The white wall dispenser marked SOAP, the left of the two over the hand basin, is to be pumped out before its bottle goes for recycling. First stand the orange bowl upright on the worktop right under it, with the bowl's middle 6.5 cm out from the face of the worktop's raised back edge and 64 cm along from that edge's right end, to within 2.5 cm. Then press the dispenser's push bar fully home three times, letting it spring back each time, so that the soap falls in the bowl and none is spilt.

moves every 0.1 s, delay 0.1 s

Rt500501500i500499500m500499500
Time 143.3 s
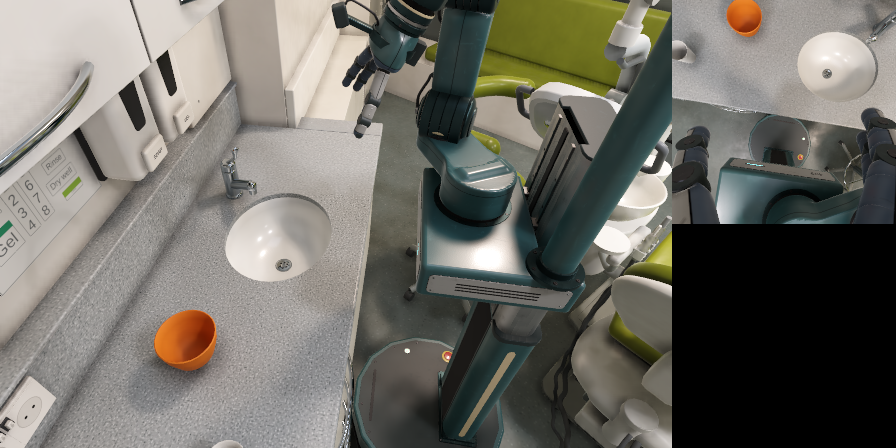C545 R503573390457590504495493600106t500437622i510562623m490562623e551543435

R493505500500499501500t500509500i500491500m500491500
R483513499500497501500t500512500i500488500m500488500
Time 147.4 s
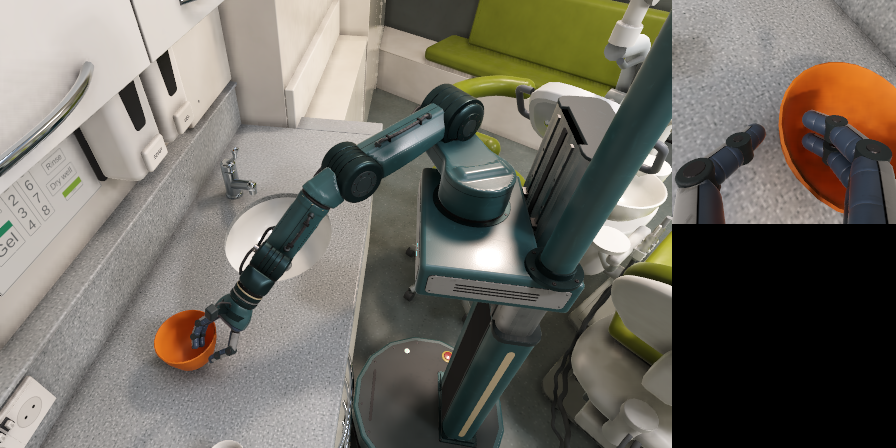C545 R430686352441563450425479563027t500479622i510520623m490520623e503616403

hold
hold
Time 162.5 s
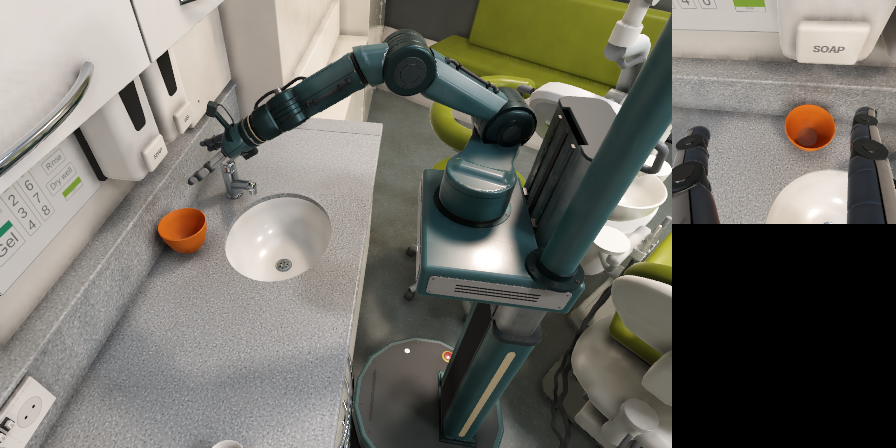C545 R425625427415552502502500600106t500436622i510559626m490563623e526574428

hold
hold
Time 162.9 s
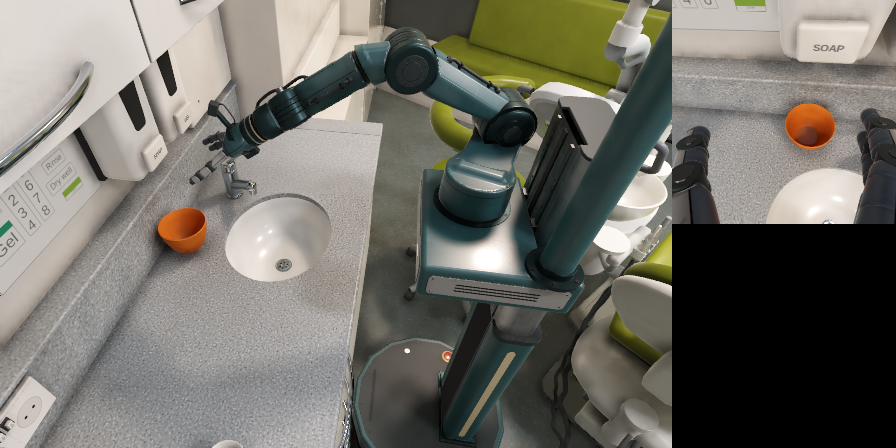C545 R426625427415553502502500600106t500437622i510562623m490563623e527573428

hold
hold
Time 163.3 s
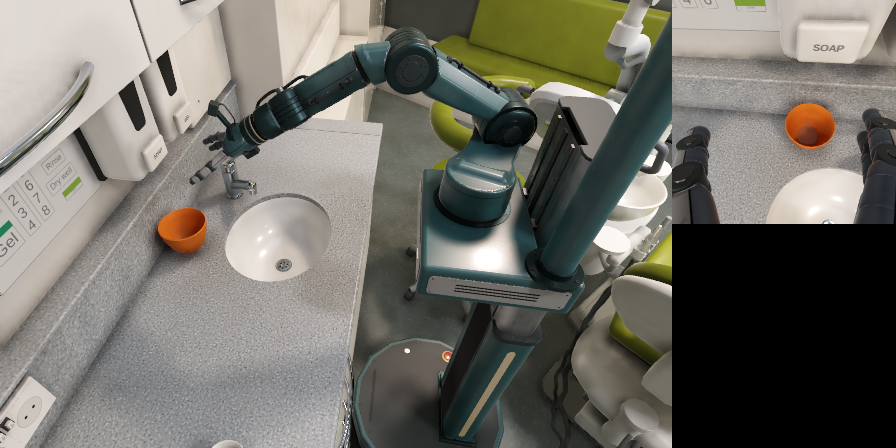C545 R426625427415553502502500600106t500437622i510563623m490563623e527573428

hold
hold
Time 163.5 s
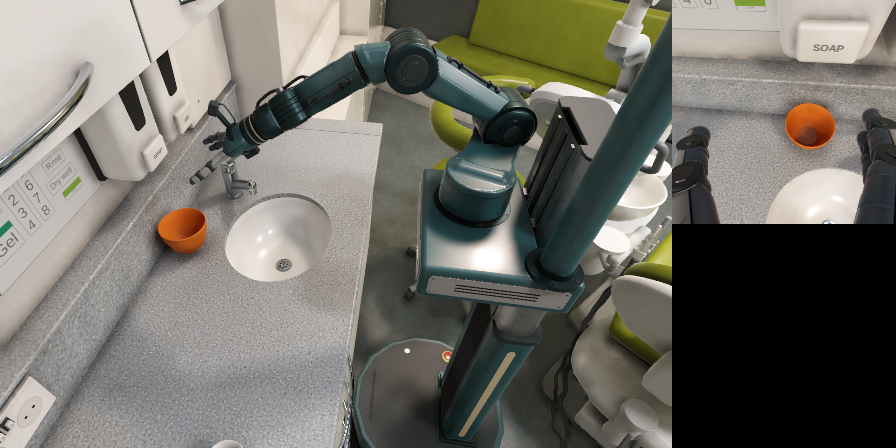C545 R426625427415553502502500600106t500437622i510563623m490563623e527573428

hold
hold
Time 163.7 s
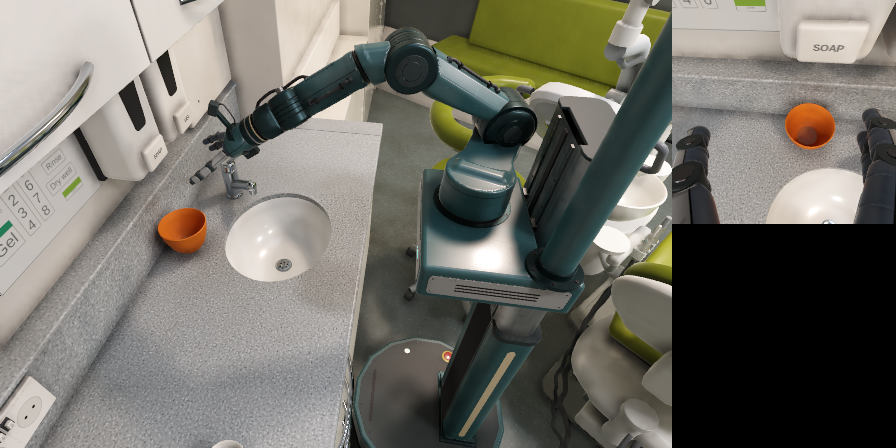C545 R426625427415553502502500600106t500437622i510563623m490563623e527573428

hold
hold
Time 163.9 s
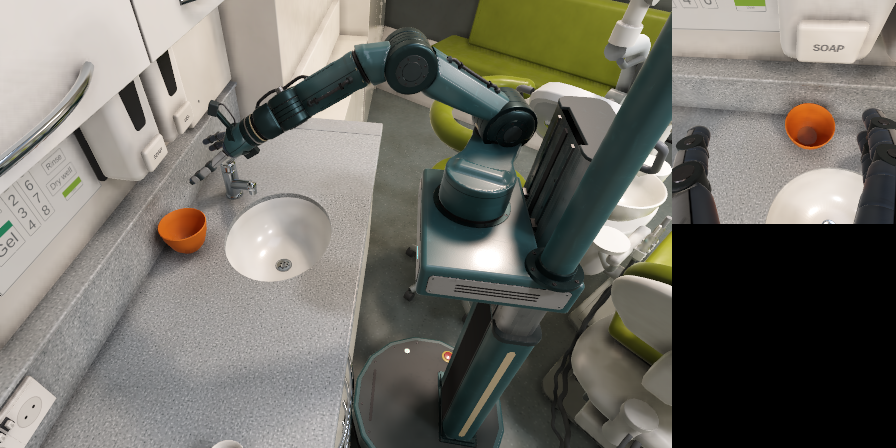C545 R426625427415553502502500600106t500437622i510563623m490563623e527573428

hold
hold
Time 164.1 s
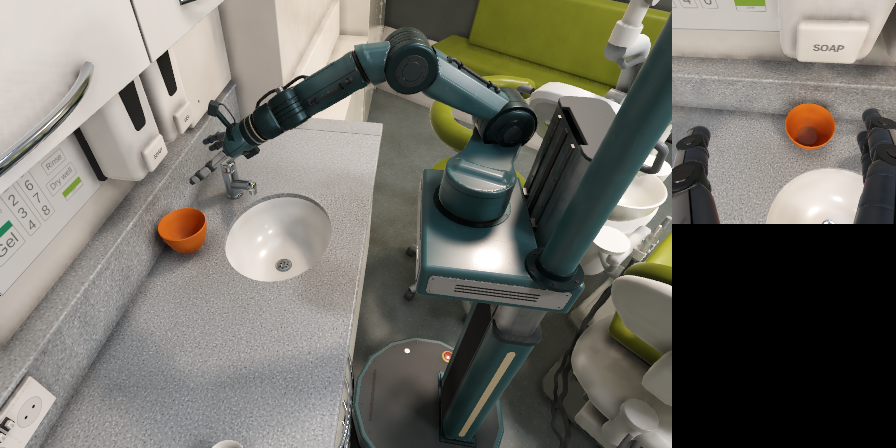C545 R426625427415553502502500600106t500437622i510563623m490563623e527573428

done
